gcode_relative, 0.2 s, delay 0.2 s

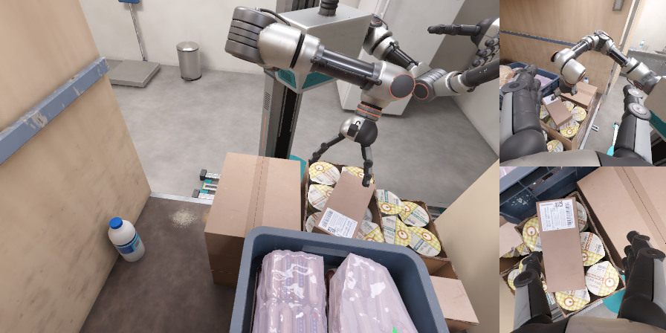R 536 -376 1005, 16 -44 -88, -93 -36 1, 126, tips 0 -76 145, 23 73 147, 0 73 147, -23 73 147. L 534 -70 1288, -30 -95 -7, -96 30 1, 126, tips 0 76 145, 23 -74 147, 0 -74 147, -23 -74 147. Base. Camera 785 -865 1502, -56 41 -72, 56 83 4

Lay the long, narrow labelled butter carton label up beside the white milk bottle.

T1 G91 G1 X11.0 Y14.9 Z0.1 A0.2 B0.0 C0.4 S125.6
